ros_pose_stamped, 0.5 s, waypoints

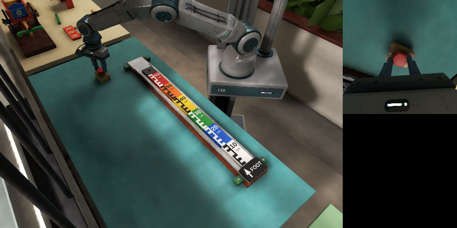R 112 -643 57, 0 1 -100, -31 -95 -1, 37. Base. Camera 998 -218 785, -65 -6 -75, -9 100 -1
pose: {position: {x: 0.1116, y: -0.6430, z: 0.0572}, orientation: {x: -0.988, y: 0.157, z: -0.001, w: 0.004}}
gripper: {position: 0.0368}
base: {forward: 0.0000, left: 0.0000, turn_left: 0.000}

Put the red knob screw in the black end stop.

pose: {position: {x: 0.1118, y: -0.6435, z: 0.0774}, orientation: {x: -0.988, y: 0.157, z: -0.001, w: 0.004}}
gripper: {position: 0.0000}
base: {forward: 0.0000, left: -0.0001, turn_left: 0.000}
